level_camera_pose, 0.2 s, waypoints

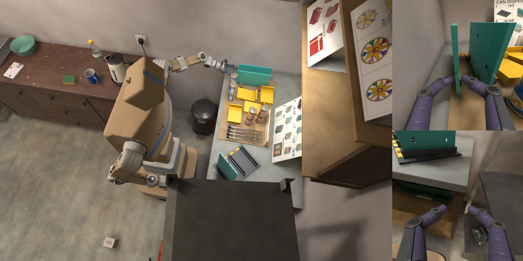R -9 1513 324, 85 52 -5, -2 -6 -100, 40, tips 0 -29 146, 0 28 147. L 295 1418 1180, 94 27 -18, -19 0 -98, 13, tips 0 15 146, 0 -15 146. Base. Camera 2306, -1 90 44, 100 1 0
R498878331585552495498494400040t500500500i500500500 L574854545594527482481500402013t500500500i500500500 B500500500

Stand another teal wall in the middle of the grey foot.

Rt500501500i500501499 L575855545594528482481500402013t500499500i500501500
